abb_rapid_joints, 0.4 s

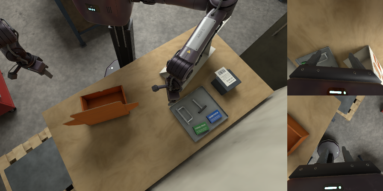R joints 119 58 -121 114 -79 11 153, 433 -274 1072, 0 0 -100, -18 -98 0, 45. L joints 120 70 -130 104 -77 7 46, 437 388 1032, -1 0 -100, -97 -25 1, 91. Torso joints 830. Base. Camera 713 288 1786, -32 -4 -95, -15 99 1
T_ROB_R: MoveAbsJ [119.5,58.3,-121.2,114.4,-78.6,11.4,153.4], vmax, fine, tool0;
T_ROB_R: g_MoveTo 44.8;
T_ROB_L: MoveAbsJ [120.5,69.7,-130.1,104.0,-76.9,7.3,46.2], vmax, fine, tool0;
T_ROB_L: g_MoveTo 91.3;
Set_torso [829.6];
Set_base [0.0,0.0,0.0];

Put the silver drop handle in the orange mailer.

T_ROB_R: MoveAbsJ [119.4,58.3,-121.2,114.4,-78.5,11.4,153.4], vmax, fine, tool0;
T_ROB_L: MoveAbsJ [115.6,67.6,-131.5,89.0,-72.7,9.9,6.3], vmax, fine, tool0;
T_ROB_L: g_MoveTo 80.3;
Set_torso [830.5];
Set_base [0.1,0.0,0.0];
